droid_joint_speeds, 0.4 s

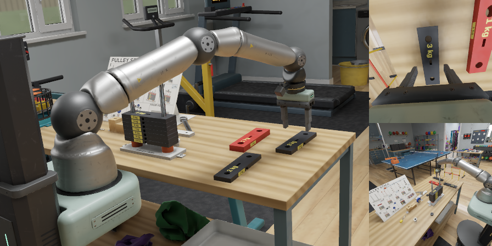R joints 14 68 -10 43 12 66 -21, 737 -220 846, 7 0 -100, 2 100 0, 68. Torso joints 498. Base. Camera -554 -801 1294, 74 61 -28, 61 -79 -9

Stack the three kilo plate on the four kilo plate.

[0.00, 0.08, 0.01, 0.00, 0.00, -0.08, 0.00, 0.38, 0.000, 0.000, 0.000, 0.000]
